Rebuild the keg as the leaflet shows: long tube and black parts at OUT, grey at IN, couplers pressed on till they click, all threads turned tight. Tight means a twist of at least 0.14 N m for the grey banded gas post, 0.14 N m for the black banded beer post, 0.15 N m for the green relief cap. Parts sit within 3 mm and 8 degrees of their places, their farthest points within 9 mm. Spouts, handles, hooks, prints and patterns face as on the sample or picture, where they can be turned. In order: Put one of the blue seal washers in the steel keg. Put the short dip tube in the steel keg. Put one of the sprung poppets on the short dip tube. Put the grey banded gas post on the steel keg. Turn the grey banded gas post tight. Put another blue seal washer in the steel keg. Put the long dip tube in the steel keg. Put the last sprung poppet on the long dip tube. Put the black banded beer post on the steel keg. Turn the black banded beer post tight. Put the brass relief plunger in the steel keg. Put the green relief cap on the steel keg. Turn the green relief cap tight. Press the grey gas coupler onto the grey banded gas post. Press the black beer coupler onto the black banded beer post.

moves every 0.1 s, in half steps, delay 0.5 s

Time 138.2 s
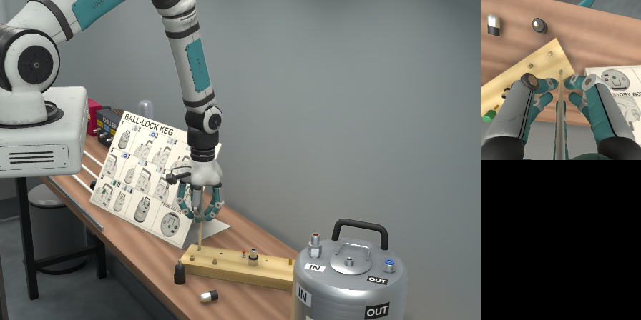C521 R477683621497600498517503599029t500478646i522493646m513518647r487519646l479493647e453526593

Rt500505500i496501500m496495500r503496500l505502500
Rt500505500i495501500m496495499r503496500l505502500
Rt500505500i496501500m496495499r503496500l505502500
Rt500505500i495502500m497495500r503496500l505502500
Rt500505500i495502500m497496500r503495500l505502500
Rt500505500i495502500m497496500r503495500l506502500
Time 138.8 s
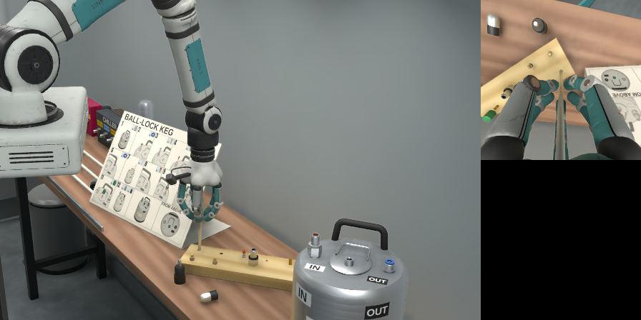C521 R477683621497600498517503599020t500482646i519494646m510514647r489515647l483494647e453526593

Rt500505499i494502499m500500499r504495499l507502500
Rt500500499i493502499r505493501l508502501
Ri492503501r505493501l502501498
Rt500502499i493502501m498498499r503496497l503501497
